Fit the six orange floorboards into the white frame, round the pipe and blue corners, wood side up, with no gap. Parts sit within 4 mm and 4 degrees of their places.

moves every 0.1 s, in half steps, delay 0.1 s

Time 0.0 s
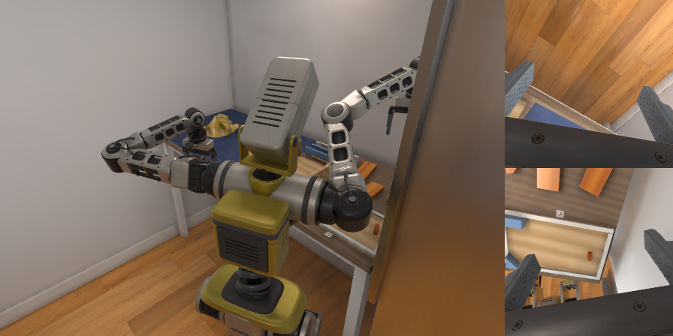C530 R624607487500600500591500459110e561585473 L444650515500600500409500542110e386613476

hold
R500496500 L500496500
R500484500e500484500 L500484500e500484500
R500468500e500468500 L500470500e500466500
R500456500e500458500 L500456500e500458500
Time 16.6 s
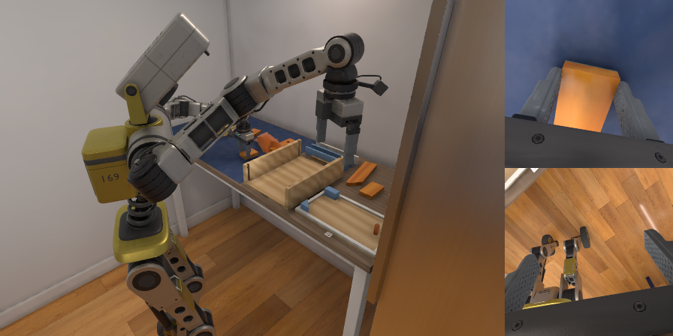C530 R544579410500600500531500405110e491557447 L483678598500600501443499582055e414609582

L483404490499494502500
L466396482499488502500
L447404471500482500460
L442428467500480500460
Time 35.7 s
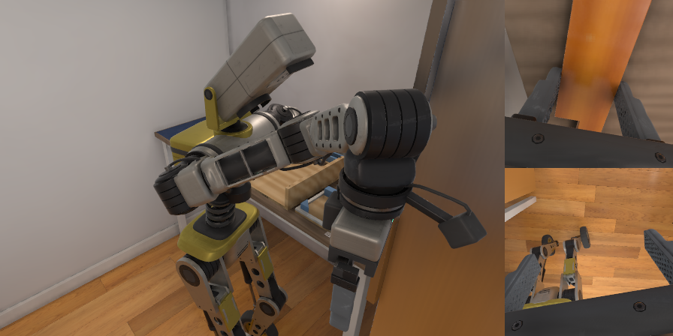C530 R531579317500600500449500414110e523557381 L649679501500600500458500591055e580613517

L500420503500492500500
L500420503500486500500
L500432500500482500500
L501452498500484500500
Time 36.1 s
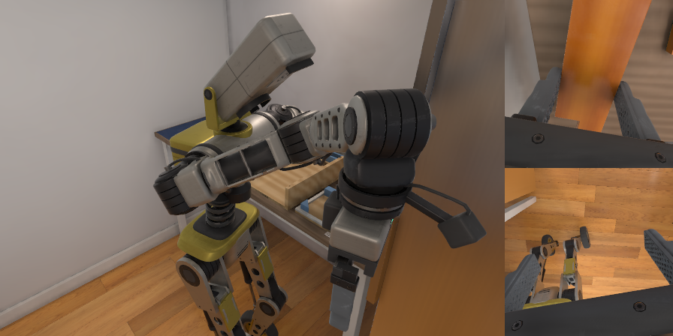C530 R530579317500600500449500414110e523557381 L649663501500600500450500587055e580607521

L500472500500488500500
L499488502
L500496500
hold
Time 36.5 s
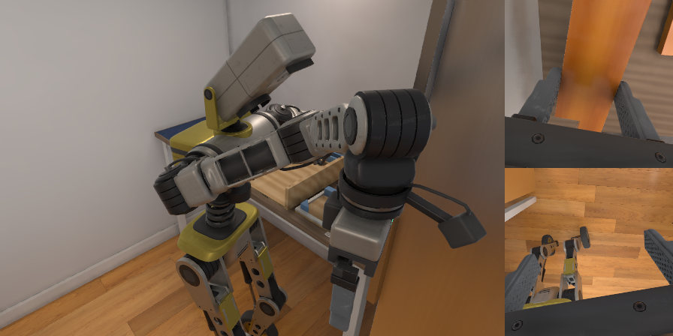C530 R530579317500600500449500414110e523557381 L649658502500600500444500583056e580605522

hold
B496500503
B484500511
B468499521
R495496506 L495496506 B455499530
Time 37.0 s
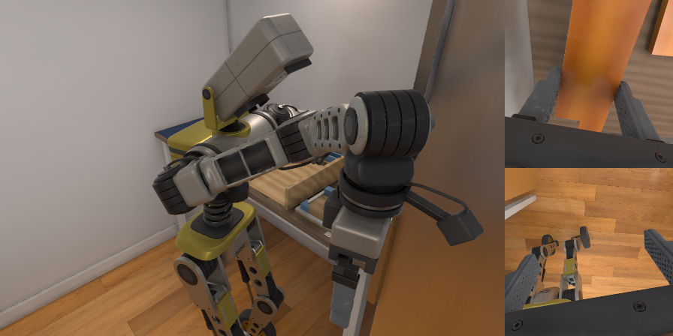C530 R530580320500600500451500413110e522557383 L645658507499600501443499582055e577605524

B448499534
B449499533
B458499528
B472499519
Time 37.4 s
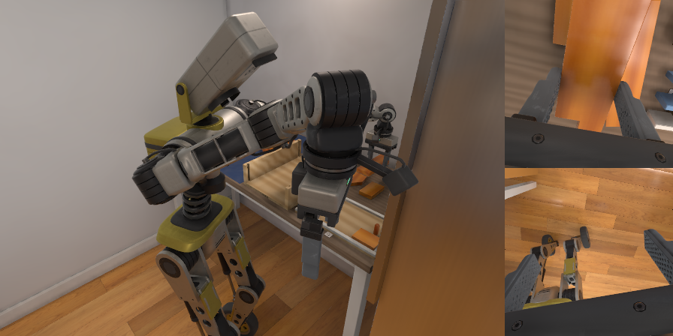C530 R523579337500600500459500409110e510557398 L618658534500600500435500576055e551605543

R504502495 L504500495 B488499509
hold
hold
hold
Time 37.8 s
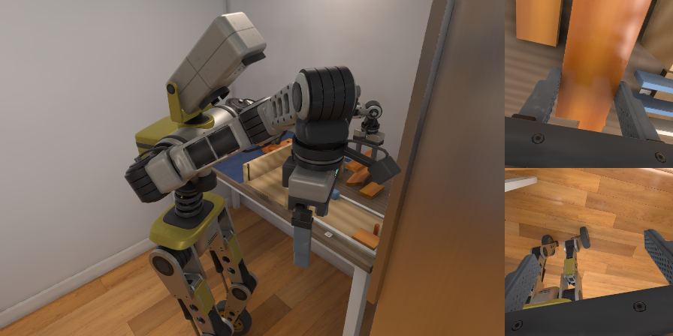C530 R521579340500600500461500408110e505557403 L612658539500600500433500574055e540605550

hold
R497500500
hold
hold
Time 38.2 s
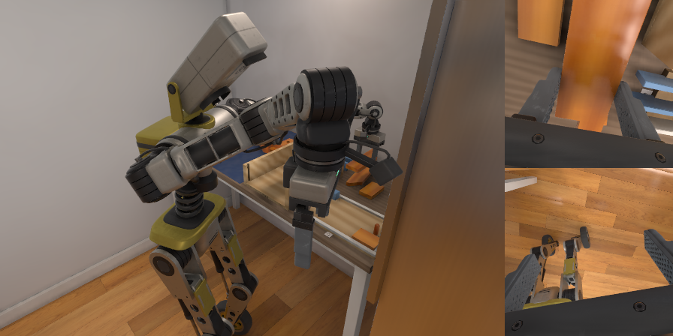C530 R521579340500600500461500408110e505557402 L612658539500600500433500574055e541605549

hold
L500486500
L500472497
L496452492500494500500
L491442486500486500500
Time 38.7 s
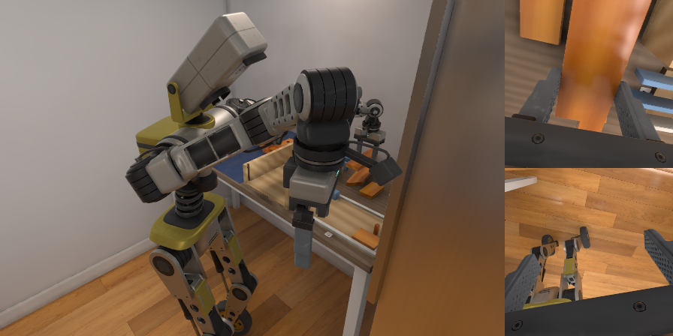C530 R521579340500600500461500408110e505557403 L612655539500600500433500574055e541604550

L481456471500474500500
L470482456500460500500
L463496443499448502500
L457500436499440502500
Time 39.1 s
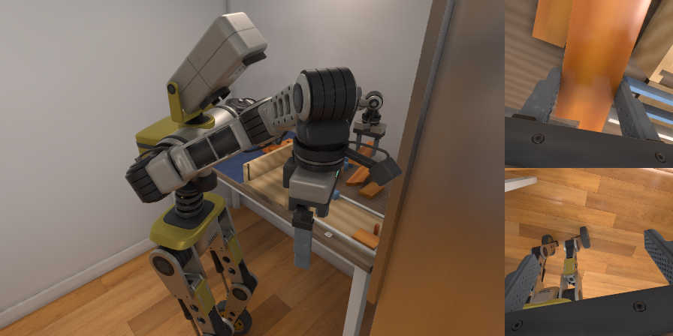C530 R521579340500600500461500408110e505557403 L608647533501600501420500560056e539602552

L455500432500436500500
L454500431500436500500
L455498430497436500500
L455498430497434500500
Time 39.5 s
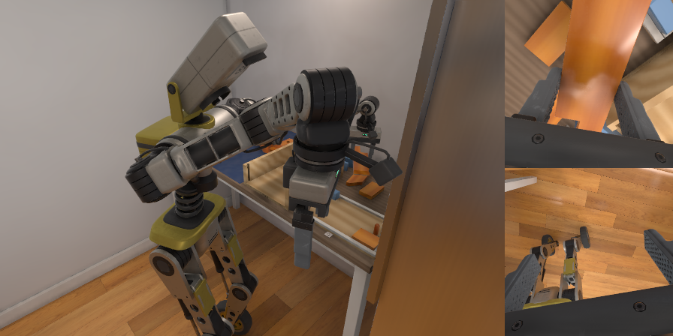C530 R521579340500600500461500408110e505557403 L599647519500600501402500519055e537604554

L457500431499434502500
L457500431500436500500
L455500432500438500500
L457506436499440502500
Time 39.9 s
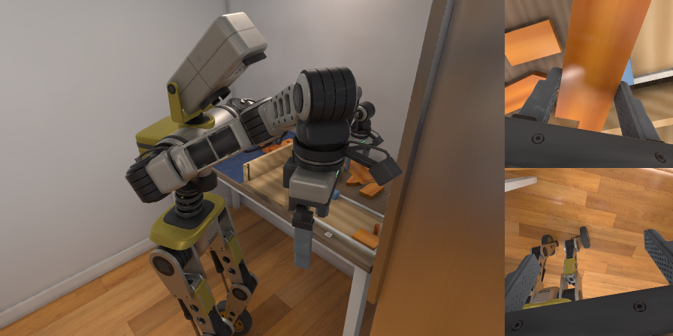C530 R521579340500600500461500408110e505557403 L590647504500600500404500471055e538606552

L465528447499448502500
L474550458500458500500
L483560475500476500500
L494558488500490500500
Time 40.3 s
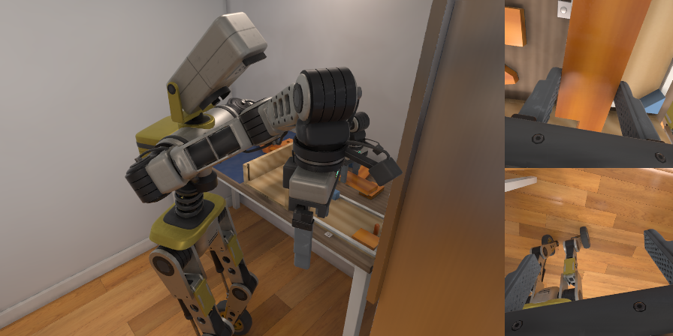C530 R521579340500600500461500408110e505557403 L582652492500600500422500437056e540611549

L498542496
L500526500
L500512500498500499500
hold
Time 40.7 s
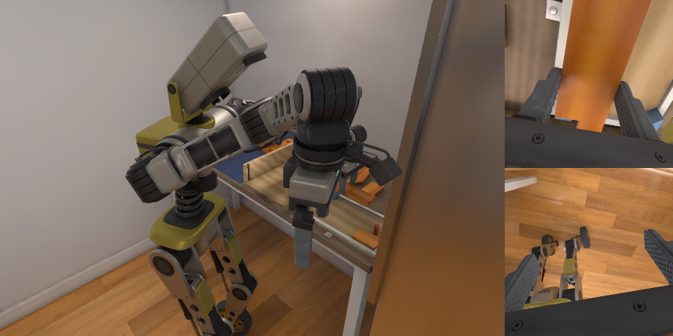C530 R521579340500600500461500408110e505557403 L581662491500600500425500434055e539614548

hold
hold
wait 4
L503504500
L506510499499498502500
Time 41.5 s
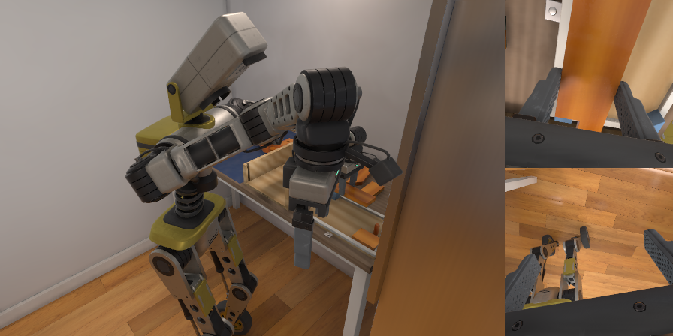C530 R521579340500600500461500408110e505557403 L581663491500600500425500434055e538614549

L503522500
L500532500500500500500
L500538500
L500540500
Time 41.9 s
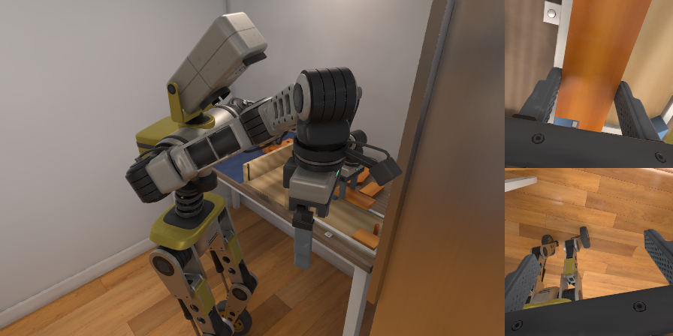C530 R521579340500600500461500408110e505557403 L582667491499600500426499433055e538616548

L500540500
L500536500
L500526500
L500516500
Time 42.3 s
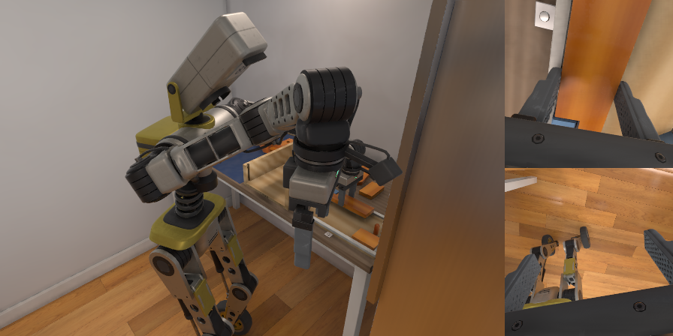C530 R521579340500600500461500408110e505557403 L582676491500600500425500433055e537619547

L501508506
L500502510
L501500508
hold
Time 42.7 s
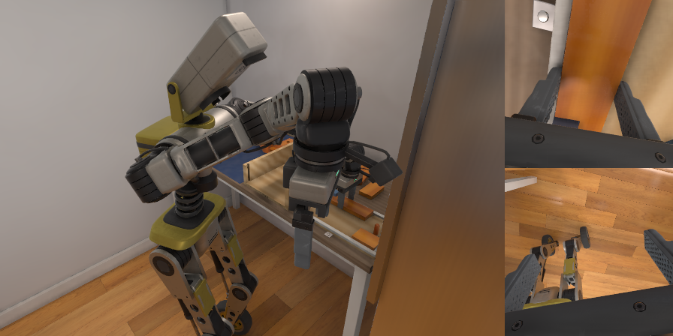C530 R521579340500600500461500408110e505557403 L582678492500600500425499434055e537619548

L502500501
hold
hold
L502500501502500501510
L502500501502500501508
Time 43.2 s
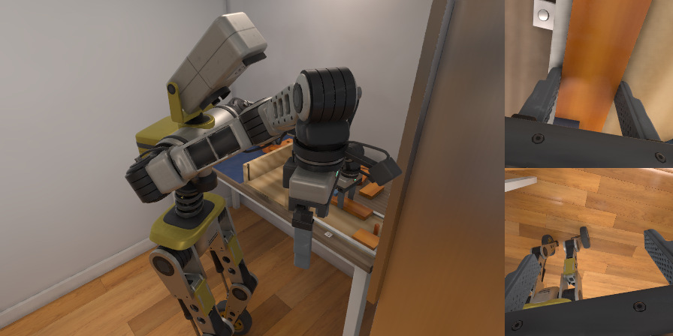C530 R521579340500600500461500408110e505557403 L582678492500600500425499434056e537619548

hold
hold
L500496500
L500488500
L500472500
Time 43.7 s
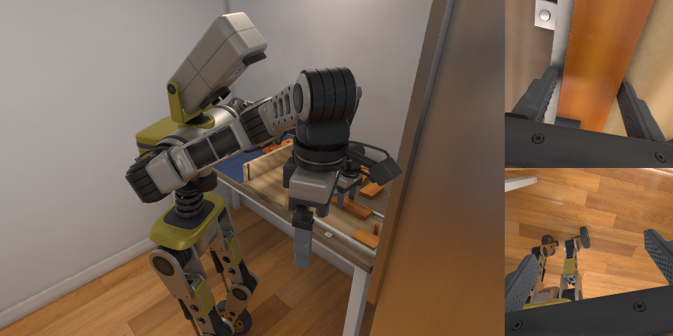C530 R521579340500600500461500408110e505557403 L582678492499600500425499434064e537619548

L500454500
L500448500
L500450500501500498500
L500462500
